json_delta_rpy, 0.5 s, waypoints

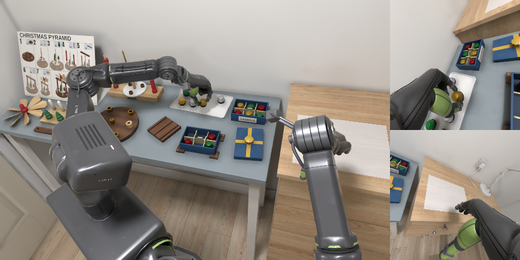R 475 -290 227, 0 0 -100, 100 0 0, 96, tips 15 -12 123, 21 106 124, 4 106 125, -13 107 122, -28 104 102. L 568 224 81, 2 -1 -100, -95 30 -2, 13, tips 15 -27 124, 15 -67 125, 7 -43 69, -10 -40 62, -22 -39 56. Base. Camera -12 -449 848, 42 55 -72, 71 -69 -11

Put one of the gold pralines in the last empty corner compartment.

{"right": {"position": {"x": -0.1, "y": 0.5, "z": 0.4}, "rotation": {"roll": 0.0, "pitch": -0.1, "yaw": 0.0}}, "left": {"position": {"x": -103.8, "y": -45.2, "z": -1.6}, "rotation": {"roll": 0.0, "pitch": 0.1, "yaw": 0.0}, "grip": 0.00, "thumb": {"thumb_x": 0.7, "thumb_y": -4.1, "thumb_z": -0.6}, "index": {"index_x": 0.4, "index_y": 4.4, "index_z": -0.9}, "middle": {"middle_x": -0.1, "middle_y": 0.0, "middle_z": -0.1}, "ring": {"ring_x": -0.2, "ring_y": 0.0, "ring_z": 0.1}, "little": {"little_x": 0.3, "little_y": 0.1, "little_z": -0.1}}, "base": {"forward": -0.1, "left": 0.1, "turn_left": 0.0}}
